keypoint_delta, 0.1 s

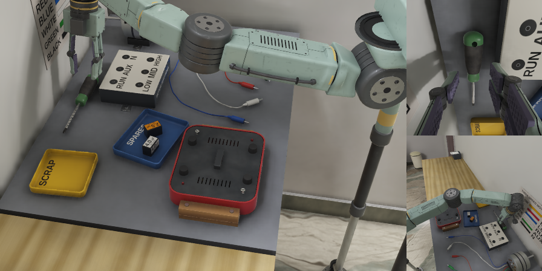R -287 805 1105, -9 97 -22, 98 4 -21, 44. Base. Camera 886, 0 68 73, 100 0 0

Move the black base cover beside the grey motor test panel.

R527474471511502504496501507 B500500500
